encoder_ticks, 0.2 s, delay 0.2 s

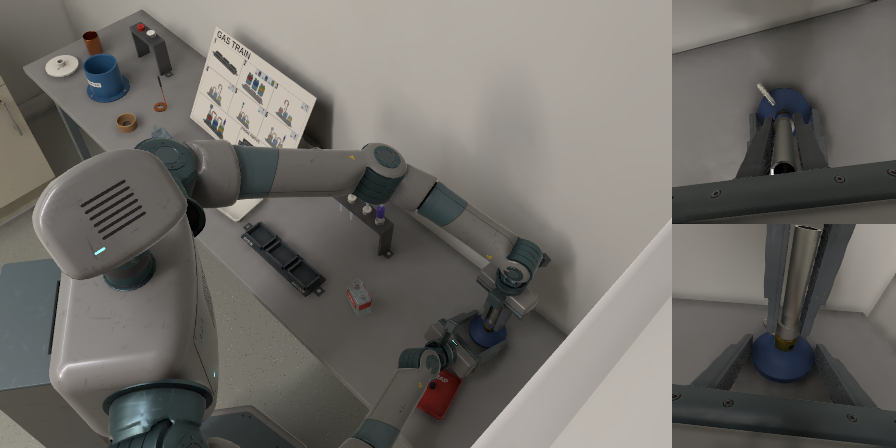R joints 29 0 -56 65 -23 -27 -127, 732 136 866, 80 42 -43, 46 -89 0, 89. L joints 70 16 -90 54 -104 74 -108, 737 138 911, 1 0 -100, 51 -86 0, 27. Torso joints 902. Base. Camera 251 -471 2207, 10 58 -81, 99 -15 1
2377,2048,1415,2787,1787,1738,599,89,2841,2225,1026,2666,868,2892,815,27,902,0,0,2048

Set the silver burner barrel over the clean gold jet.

2376,2049,1414,2789,1787,1738,598,79,2855,2223,997,2669,892,2884,352,0,902,0,0,2048
